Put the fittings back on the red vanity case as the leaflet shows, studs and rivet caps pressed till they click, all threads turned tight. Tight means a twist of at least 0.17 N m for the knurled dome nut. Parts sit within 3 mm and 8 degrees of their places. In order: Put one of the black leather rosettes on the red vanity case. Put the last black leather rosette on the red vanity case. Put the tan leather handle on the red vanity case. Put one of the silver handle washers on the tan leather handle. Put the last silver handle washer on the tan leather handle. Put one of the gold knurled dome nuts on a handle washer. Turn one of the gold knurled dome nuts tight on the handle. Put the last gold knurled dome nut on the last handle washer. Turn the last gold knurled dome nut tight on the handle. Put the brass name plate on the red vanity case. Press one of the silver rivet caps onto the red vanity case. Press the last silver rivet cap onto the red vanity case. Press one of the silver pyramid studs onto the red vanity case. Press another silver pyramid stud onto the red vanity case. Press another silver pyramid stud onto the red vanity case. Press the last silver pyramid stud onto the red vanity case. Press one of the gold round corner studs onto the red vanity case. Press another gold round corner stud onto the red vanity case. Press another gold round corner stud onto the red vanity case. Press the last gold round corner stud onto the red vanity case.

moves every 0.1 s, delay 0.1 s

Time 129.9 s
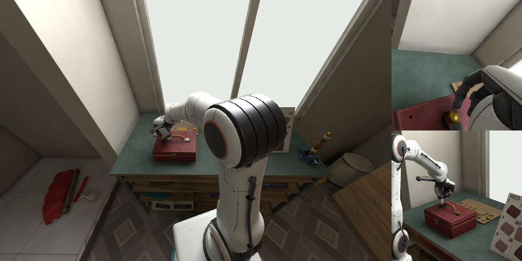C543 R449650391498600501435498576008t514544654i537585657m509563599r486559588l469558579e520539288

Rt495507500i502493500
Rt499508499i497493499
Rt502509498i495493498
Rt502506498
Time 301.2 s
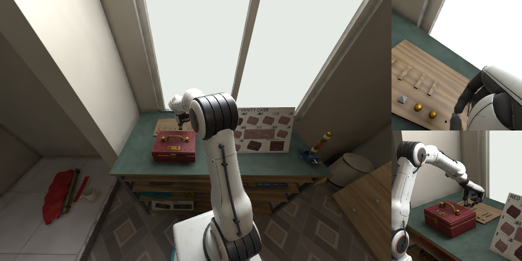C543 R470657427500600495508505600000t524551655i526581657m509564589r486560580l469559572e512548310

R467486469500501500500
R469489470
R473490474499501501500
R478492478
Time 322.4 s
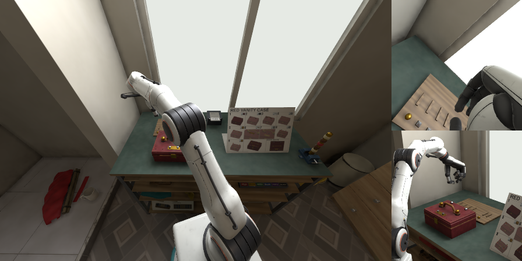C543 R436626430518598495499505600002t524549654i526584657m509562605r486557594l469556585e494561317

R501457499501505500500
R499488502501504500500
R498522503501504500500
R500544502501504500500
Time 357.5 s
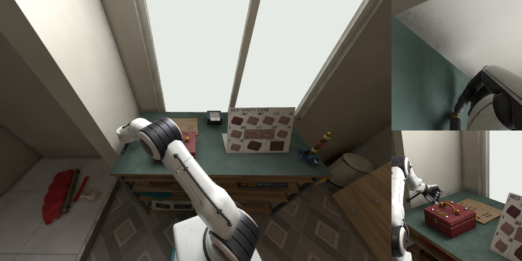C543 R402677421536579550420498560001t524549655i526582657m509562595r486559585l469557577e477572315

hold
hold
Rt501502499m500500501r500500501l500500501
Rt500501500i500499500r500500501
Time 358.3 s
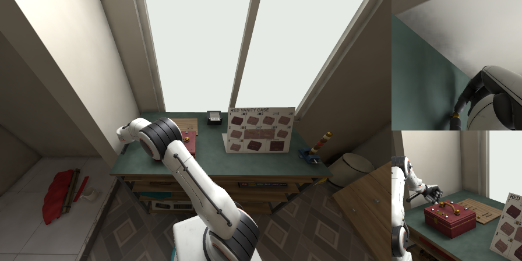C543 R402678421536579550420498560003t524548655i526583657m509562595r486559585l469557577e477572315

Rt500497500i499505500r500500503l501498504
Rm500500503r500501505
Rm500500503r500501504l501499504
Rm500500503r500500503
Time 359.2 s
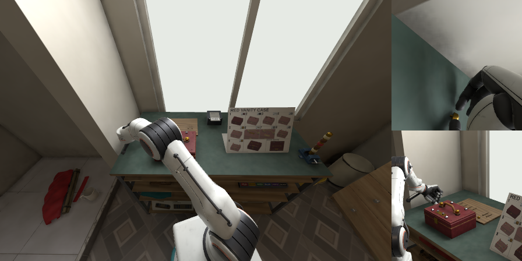C543 R402677421536579550420498560008t524545655i525588657m509562604r486558593l469555584e477572315

R502492499497500502500
R503492499493500505500
R503495500489499508500
R504497501488499509500
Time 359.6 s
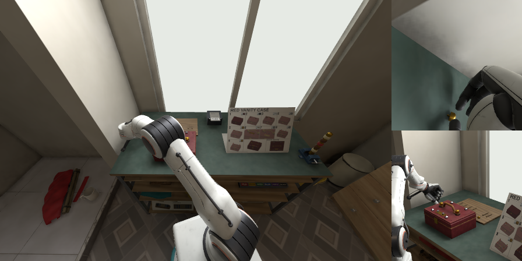C543 R402676420531585543420499559008t524545655i525589657m509561605r486557594l470556584e480569316

R503497502488499509500
R502497502489499509500
R503497502490499509500
R504497502489500508500
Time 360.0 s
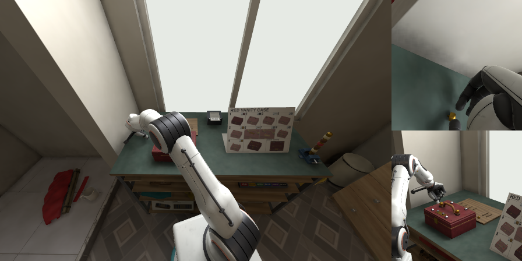C543 R403676420519594528419499558008t524545655i525589657m509561605r486557594l470556584e484569319

R503497502489500509500
R503499502488499510500
R504499502486499510500
R504499503485499511500
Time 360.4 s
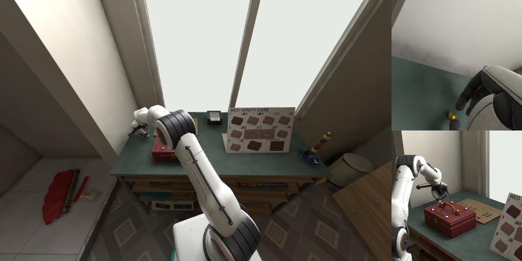C543 R403676420507599511418500558008t524545655i525589657m509561605r486557594l470556584e488571324

R504499503485499512500
R504499503485499512500
R503500502485499512500
R503501502484499512500
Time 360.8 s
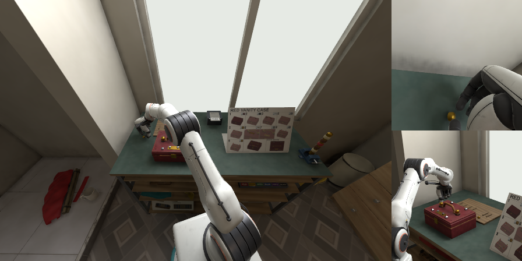C543 R403676420492599489417499556008t524545655i525589657m509561605r486557594l470556584e491577332

R503501502484499512500
R504500502485499512500
R504500502486499511500
R503501501488499510500
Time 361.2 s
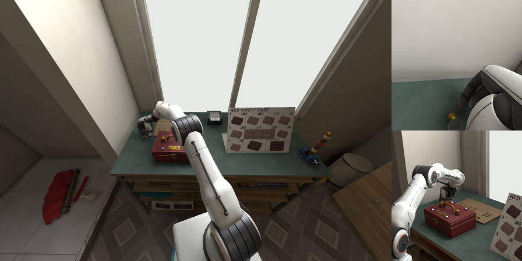C543 R403676420477592467416499555008t524545655i525589657m509561605r486557594l470556584e494587340

R503501500490499508500
R502501500492500506500
R502500500494500504500
R501500499497500502500
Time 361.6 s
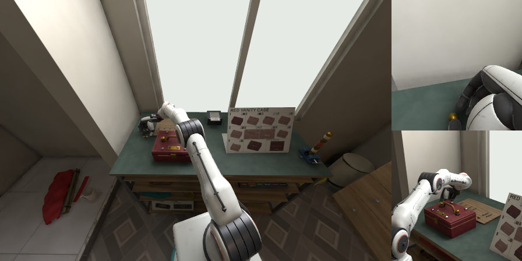C543 R403676420470585456416498554008t524545655i525589657m509561605r486557594l470556584e495595344

R501499499499500501500
hold
R502499500
R501499500
R499500499
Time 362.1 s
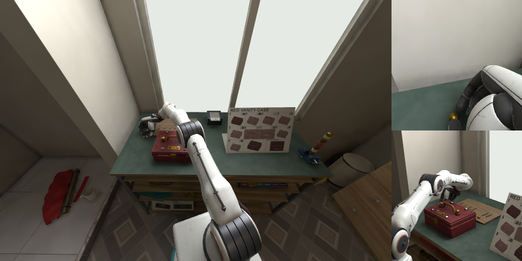C543 R403676420469584455416498554008t524545655i525589657m509561605r486557594l470556584e496596345

R497502498
R498504499
R500506499
hold
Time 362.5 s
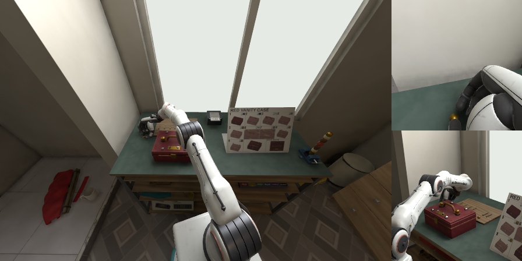C543 R402677420469584455416498554008t524545655i525589657m509561605r486557594l470556584e495598345

hold
hold
Rt500503500i500497500
Rt500505500i501494500
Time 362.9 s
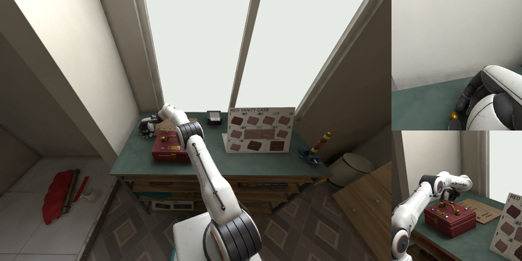C543 R402678420469584455416498554008t524545655i525589657m509561605r486557594l470556584e495598345

hold
Rt500503500i501494499
Rt500502500i500494499
Rt500498500i500495500
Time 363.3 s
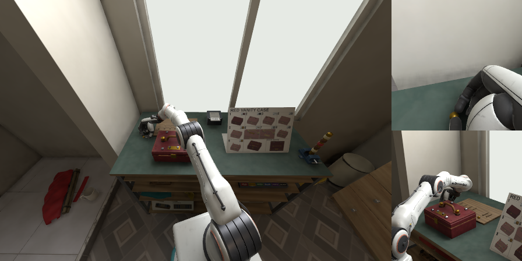C543 R402678420469584455416498554001t524550655i526582657m509562605r486557594l470556584e495598345

Rt500500499i500498499m500500499
Rt501503497i501497497m500500496r500500496l501500497
Rt501505497m500499495l501501496
Rt501506498i501496498m500500495r500500496
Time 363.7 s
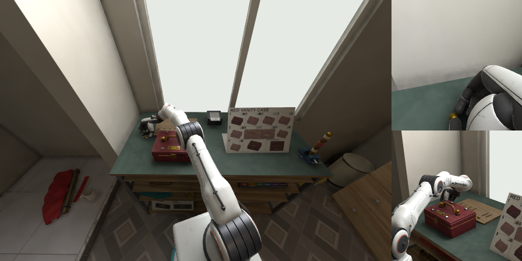C543 R402678420469584455416498554001t524549654i526581656m509562603r486557591l470556583e495598345

Rm500500495r500500496l501501496
Rm500500495r500500496
Rm500500496r500501496l500501497
Rm500500496r500501496l500501497
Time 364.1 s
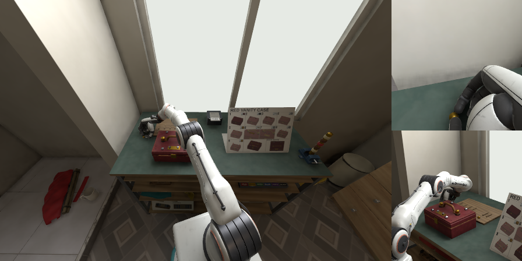C543 R402678420469584455416498554001t524549655i526581657m509561596r486557586l470557578e495598345

Rm500500496r499501496l500501497
Rm500500496r499501496l500501497
hold
Rm500502498r500502498l500501498
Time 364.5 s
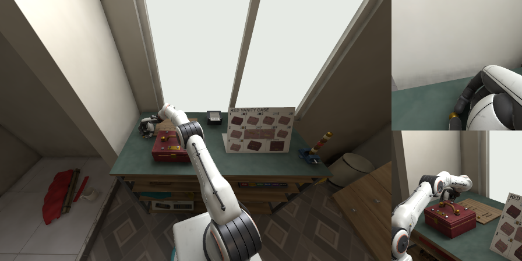C543 R402678420469584455416498554001t524549655i526581657m509561591r486559582l469559574e495598345

R500499499
hold
Rm500501499r499502499
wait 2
R501497500
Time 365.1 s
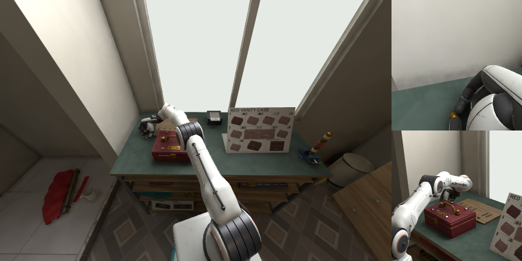C543 R402678420469584455416498554002t524549655i526581657m509564589r485561580l469559573e495598345

R501495500
R501493499
R501490499
R501485499
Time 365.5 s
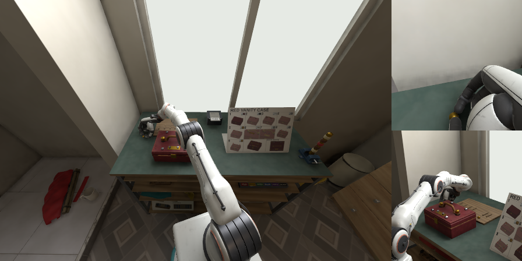C543 R402676420469584455416498554002t524549655i526581657m509564589r485561580l469559573e495597344

R503479498
R508476491503502497500
R513476482506503495500
R515477477507503494500
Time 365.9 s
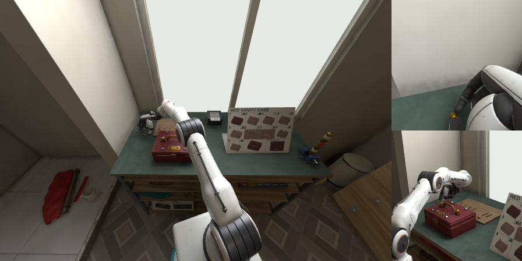C543 R404668417470586459417498556002t524549655i526581657m509564589r485561580l469559573e497582338

R519481473508503492500
R522484469508504491500
R525485465508504491500
R527485463509503490500
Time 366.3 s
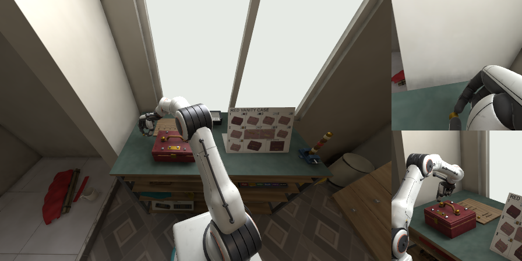C543 R413661407477593471421499562002t524549655i526581657m509564589r485561580l469559573e502560322

R528484461510504490500
R529482458510504489500
R530482456510504488500
R530483459510504488500
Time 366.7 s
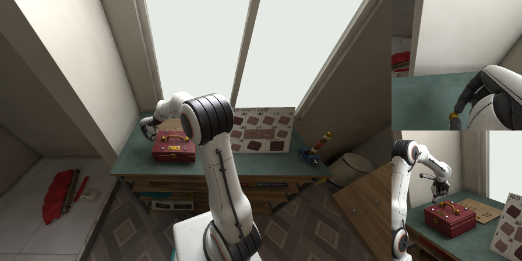C543 R426655391488599488426499567002t524549655i526581657m509564589r485561580l469559573e512543299

R528485461510504489500
R523487467508504491500
R518491473506503492500
R511500485
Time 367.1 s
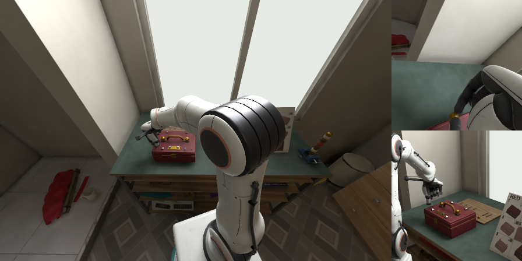C543 R438649376500600503431498572002t524549655i526581657m509564589r485561580l469559573e521537281

R506507493
R503507498
hold
hold
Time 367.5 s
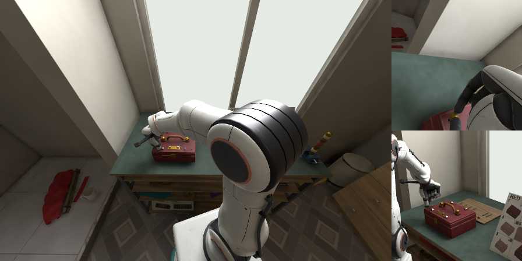C543 R440651373503600504431499573002t524549655i526581657m509564589r485561580l469559573e522537280

R501499500500500499500
R501501500500500498500
R501502501501500497500
R501502501
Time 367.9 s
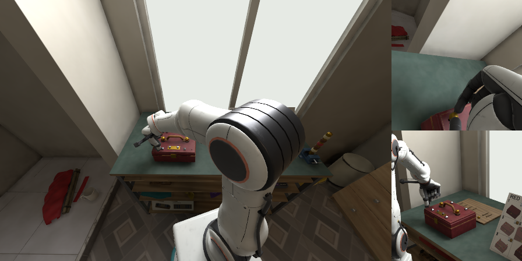C543 R440651374506600504431501573002t524549655i526581657m509564589r485561580l469559573e521537281

hold
R501501500
R502503499
R502505499
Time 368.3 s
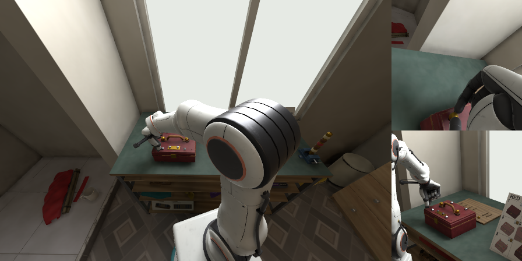C543 R441652374507600505431501573002t524549655i526581657m509564589r485561580l469559573e520537281

R501505499
R501506499
R501499500
R501498499
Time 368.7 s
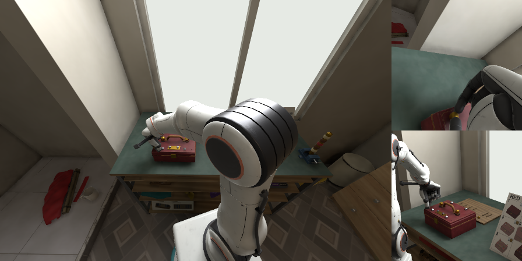C543 R440653374507600505431501573002t524549654i526581656m509564589r485561580l469559573e520537281

hold
hold
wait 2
R501497500
R501496500
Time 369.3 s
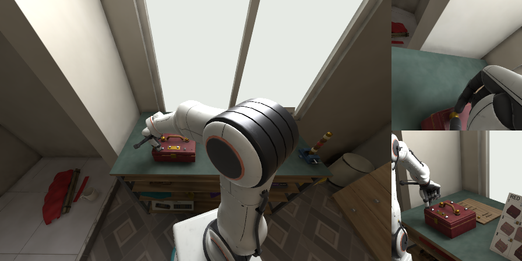C543 R441653374507600505431501573002t524549655i526581657m509564589r485561580l469559573e520537281

hold
hold
hold
R502499499499500501500
